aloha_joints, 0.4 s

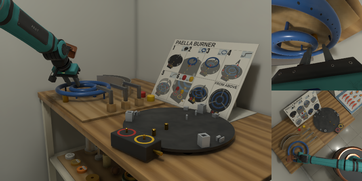R joints -55 11 104 -3 25 4, 531 674 63, 38 51 -77, -81 59 0, 36. Camera 349 -535 327, 37 89 -25, 92 -39 0
[-0.966, 0.199, 1.818, -0.044, 0.430, 0.064, 0.33]

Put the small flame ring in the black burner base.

[-0.965, 0.218, 1.855, -0.048, 0.370, 0.068, 0.33]
